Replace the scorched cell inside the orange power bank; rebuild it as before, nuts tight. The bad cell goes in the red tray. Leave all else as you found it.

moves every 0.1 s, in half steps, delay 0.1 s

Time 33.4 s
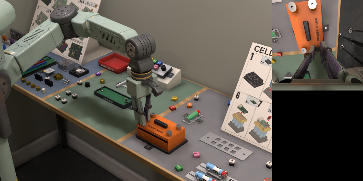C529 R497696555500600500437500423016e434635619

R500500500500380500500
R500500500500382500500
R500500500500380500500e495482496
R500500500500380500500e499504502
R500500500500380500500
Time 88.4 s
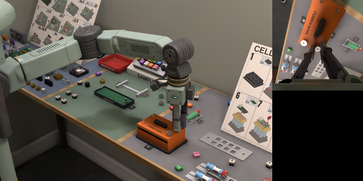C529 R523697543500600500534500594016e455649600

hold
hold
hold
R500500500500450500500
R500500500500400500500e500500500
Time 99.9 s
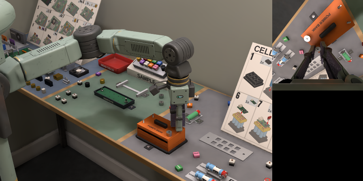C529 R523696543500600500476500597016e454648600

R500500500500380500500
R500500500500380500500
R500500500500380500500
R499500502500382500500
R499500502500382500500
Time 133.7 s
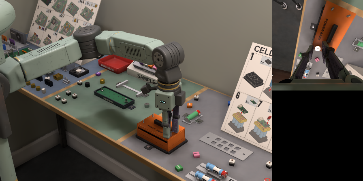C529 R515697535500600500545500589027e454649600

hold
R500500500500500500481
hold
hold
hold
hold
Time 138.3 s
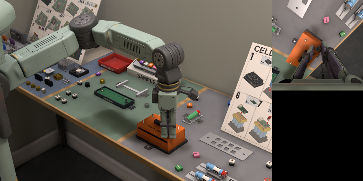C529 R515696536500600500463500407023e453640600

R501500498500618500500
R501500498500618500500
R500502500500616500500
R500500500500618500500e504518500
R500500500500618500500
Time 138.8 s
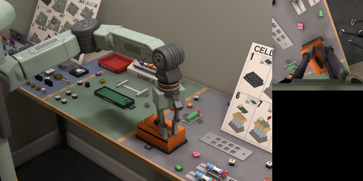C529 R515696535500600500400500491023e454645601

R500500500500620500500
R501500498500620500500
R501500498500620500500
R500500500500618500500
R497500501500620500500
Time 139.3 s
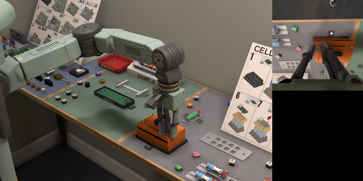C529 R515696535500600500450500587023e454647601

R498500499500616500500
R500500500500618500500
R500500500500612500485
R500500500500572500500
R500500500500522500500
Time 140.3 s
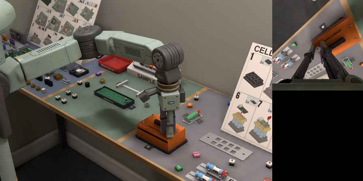C529 R515696535500600500466500594016e454649601

R502500501500380500500
R499500502500382500500
R499500502500380500500
R499500502500382500500
R499500502500380500500
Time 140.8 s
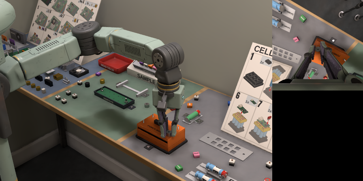C529 R515696535500600500400500510016e454645601

R499500502500382500500
R499500502500382500500e497492501
R499500502500378500500
R500500500500380500500
R500500500500380500500
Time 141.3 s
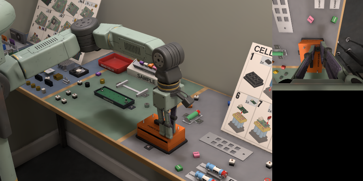C529 R515696535500600500447500415016e453641600

R500500500500380500500
R500500500500380500500
R500500500500382500500
R500500500500380500500
R498500499500382500500e496486499
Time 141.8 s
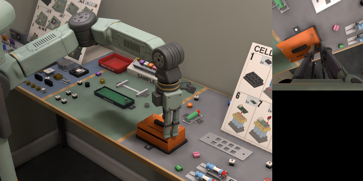C529 R515696535500600500554500416016e452636600

R498500499500380500500
R500500500500380500500
R500500500500380500500
R500500500500388500500
R500500500500430500500
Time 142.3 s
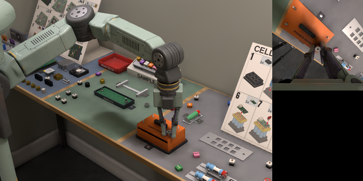C529 R515696535500600500599500511016e451630599

hold
R500500500500496500500
hold
hold
R500500500500502500510
R500500500500512500508
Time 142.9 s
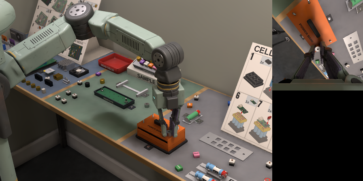C529 R515696535500600500598500521016e450630598

R500500500500554500500
R500500500500596500500
R500502500500614500500
R499502502500616500500
R502500501500618500500
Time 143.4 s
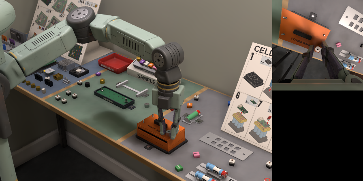C529 R515696535500600500582500443024e451635600

R502500501500620500500
R500500500500620500500
R500500500500618500500
R500500500501620498500
R500500500500622500500
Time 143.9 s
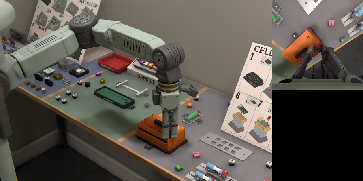C529 R515696536500600500485500401024e452640600

R500500500500620500500
R501500498500618500500
R500500500500620500500e504522501
R500500500500616500500
R501502498500616500500
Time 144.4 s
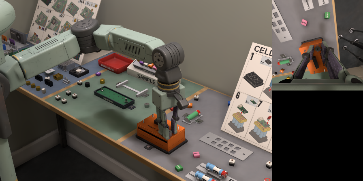C529 R515696536500600500405500470024e453645601

R501500498500620500500
R500500500500618500500
R500500500500618500500
R500500500500620500500
R500500500500620500500
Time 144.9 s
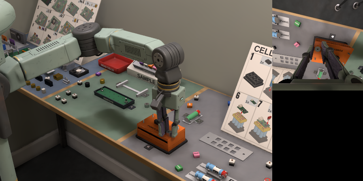C529 R515696535500600500431500573024e454647601

R500500500500620500500
R498500499500618500500
R498500499500618500500
R500500500500612500484
R500500500500570500500
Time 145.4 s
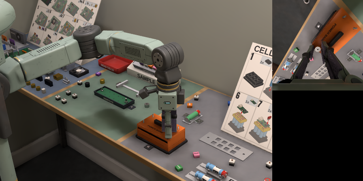C529 R515696535500600500533500594023e454649601

R500500500500520500500
R500500500500456500500e499504502
R500500500500406500500
R500500500500384500500
R500500500500382500500
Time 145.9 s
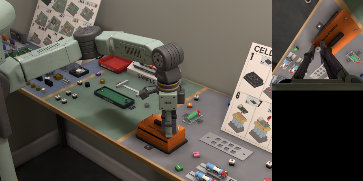C529 R515696535500600500487500599016e454649601

R502500501500382500500
R502500501500378500500
R499500502500380500500
R499500502500380500500e501494498
R499500502500380500500
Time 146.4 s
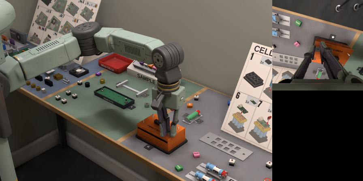C529 R515696535500600500405500531015e454646601

R499500502500382500500
R499500502500378500500
R499500502500382500500
R499500502500382500500
R499500502500378500500
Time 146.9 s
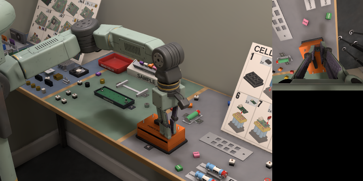C529 R515696535500600500430500429015e453642601

R500500500500380500500
R500500500500380500500
R498500499500380500500e498490499
R498500499500382500500
R500500500500380500500
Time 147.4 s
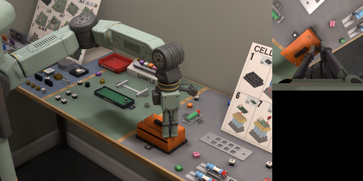C529 R515696536500600500535500406015e452638600

R500500500500382500500
R500500500500382500500
R500500500500380500500
R500500500500380500500
R500500500500390500510
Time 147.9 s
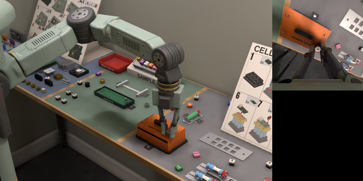C529 R515696535500600500600500491015e451632599

R500500500500434500508
R500500500500486500500
R501500498500548500500
R500500500500596500500
R500500500500616500500
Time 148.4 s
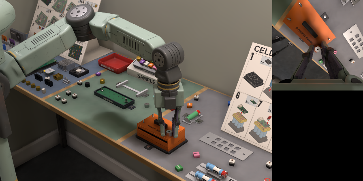C529 R515696535500600500599500483024e451632599

R500500500500618500500
R500500500500618500500
R500500500500620500500
R499500502500618500500
R500500500500618500500
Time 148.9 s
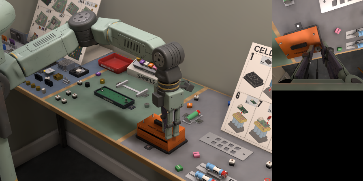C529 R515696536500600500529500404024e452638600

R502500501500618500500
R500500500500620500500e503522503
R500500500500620500500
R500502500500616500500
R501500498500620500500
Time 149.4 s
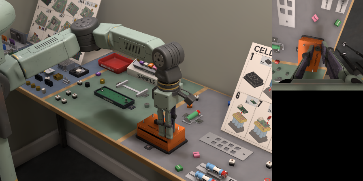C529 R515696536500600500427500432024e453643601

R501500498500620500500
R500500500500616500500
R500500500500618500500
R500500500500618500500
R501500498500616500500
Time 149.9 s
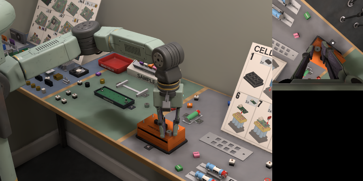C529 R515696535500600500407500536024e454646601

R500500500500620500500
R500500500500620500500e502516501
R500502500500616500500
R500502500500618500500
R500500500500618500500
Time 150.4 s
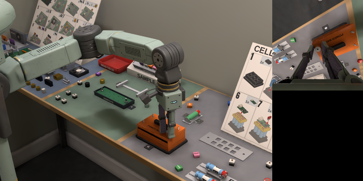C529 R515696535500600500492500600024e454649601

R498500499500610500484
R498500499500568500500
R500500500500528500500
hold
R500500500500502500500
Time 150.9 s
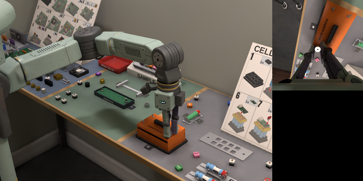C529 R515696535500600500545500590016e454650601

hold
hold
hold
hold
R500500500500450500500
R500500500500400500500
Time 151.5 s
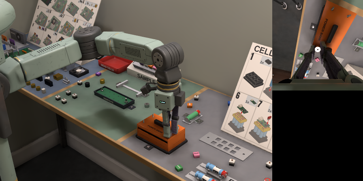C529 R515696535500600500542500591015e454650601

R502500501500380500500e501496498
R502500501500382500500
R500500500500380500500
R500500500500380500500
R500500500500380500500
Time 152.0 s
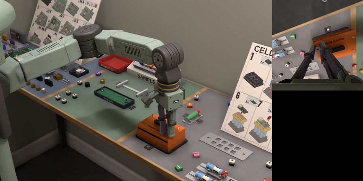C529 R515696535500600500437500578015e454647601

R500500500500380500500
R499500502500382500500e501492498
R499500502500380500500
R499500502500382500500
R499500502500382500500
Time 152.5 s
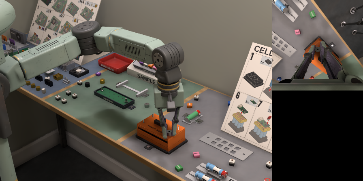C529 R515696535500600500403500476015e453644601

R499500502500382500500
R499500502500380500500
R499500502500380500500
R499500502500380500500e498490499
R498500499500380500500
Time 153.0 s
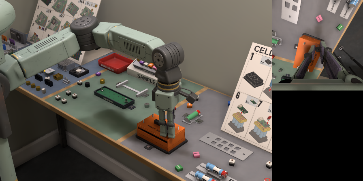C529 R515696535500600500479500402015e453640600

R498500499500382500500
R500500500500384500500
R500500500500380500500
R500500500500380500500
R500500500500380500500
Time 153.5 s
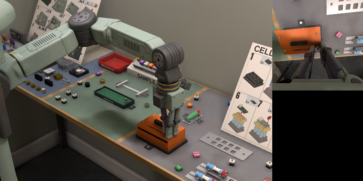C529 R515696535500600500579500439015e452635600

R500500500500382500500
R500500500500390500510
R500500500500432500508
R500500500500486500500
R500498500500548500500
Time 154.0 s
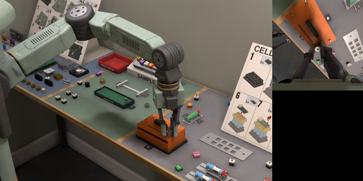C529 R515696535500600500598500519023e451631599

R500498500500596500500
R500500500500616500500
R500502500500620500500
R500500500500620500500e507530505
R500500500500620500500
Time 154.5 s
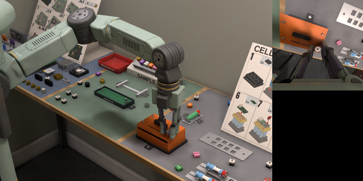C529 R515696535500600500575500434023e452637600

R499500502500618500500
R500500500500620500500
R500500500500620500500
R503502499500618500500
R502500501500620500500
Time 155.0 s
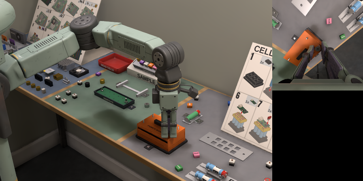C529 R515696536500600500474500403023e453642600

R500500500500620500500
R500500500500618500500
R501500498500618500500
R501500498500618500500
R500500500500620500500
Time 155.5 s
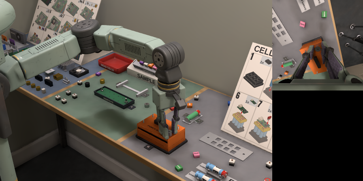C529 R515696535500600500402500482023e454645600

R500500500500616500500
R500500500500616500500
R498500499500618500500
R498500499500618500500e501520503
R500500500500620500500
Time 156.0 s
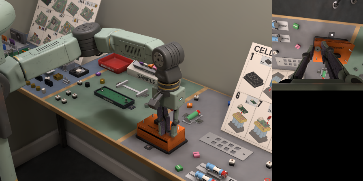C529 R515696535500600500440500580023e454648601

R500502500500618500500
R500500500500620500500
R500500500500612500485
R500500500500570500500
R500500500500518500500
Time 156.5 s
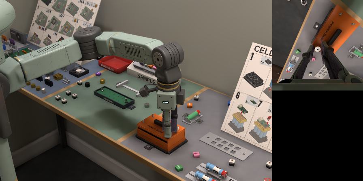C529 R515696535500600500539500592022e454650601

R500500500500456500500
R500500500500406500500
R500500500500386500500
R500500500500382500500
R500500500500380500500e501496498
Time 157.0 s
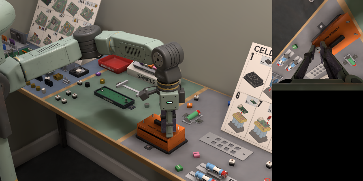C529 R515696535500600500476500597016e454648601

R500500500500382500500
R500500500500380500500
R499500502500378500500
R499500502500380500500
R499500502500382500500
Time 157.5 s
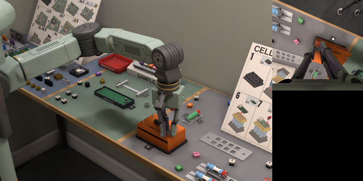C529 R515696535501600500402500521016e454646601

R499500502500380500500
R499500502500380500500
R499500502500380500500e497492501
R499500502500384500500
R499500502500382500500
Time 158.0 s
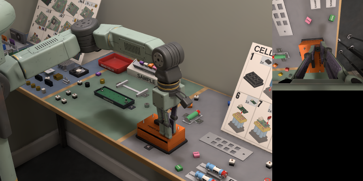C529 R515696535500600500439500421016e453642600

R500500500500380500500
R500500500500382500500
R500500500500380500500
R500500500500382500500
R498500499500380500500
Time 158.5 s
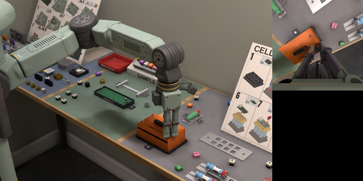C529 R515696535500600500545500411016e452637600

R498500499500382500500
R500500500500378500500e496486499
R500500500500380500500
R500500500500390500500
R501496498500432500500
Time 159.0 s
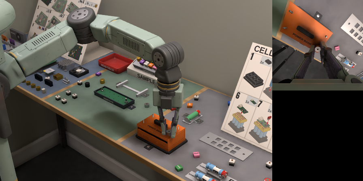C529 R515696535500600500600500501016e451632599

R501492498500474500500
hold
hold
hold
R500484500
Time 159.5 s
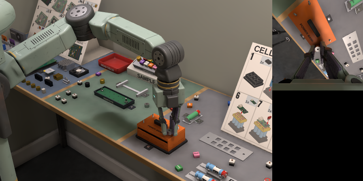C529 R515695535500600500598500521016e451631599

R501470503500506500500
R514472514500530500500
R529482531500554500500
R544494547500566500500
R556502559500568500500
